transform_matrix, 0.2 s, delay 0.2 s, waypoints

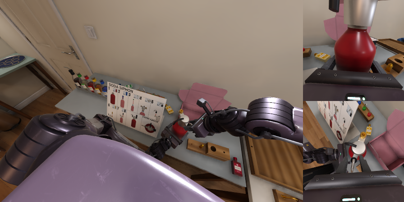R 393 -19 265, 16 42 -89, 94 -35 0, 36. L 435 9 107, 94 -30 -17, -30 -95 0, 93. Base. Camera 120 36 725, 53 31 -79, 49 -87 0
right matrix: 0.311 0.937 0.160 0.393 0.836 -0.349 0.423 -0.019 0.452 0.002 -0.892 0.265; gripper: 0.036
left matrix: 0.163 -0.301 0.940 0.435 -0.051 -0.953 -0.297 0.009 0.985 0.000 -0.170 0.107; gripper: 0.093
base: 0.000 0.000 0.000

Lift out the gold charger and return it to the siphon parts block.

right matrix: 0.308 0.939 0.150 0.393 0.838 -0.343 0.424 -0.019 0.449 -0.005 -0.893 0.265
left matrix: 0.167 -0.302 0.939 0.435 -0.049 -0.953 -0.298 0.008 0.985 0.004 -0.174 0.108; gripper: 0.083
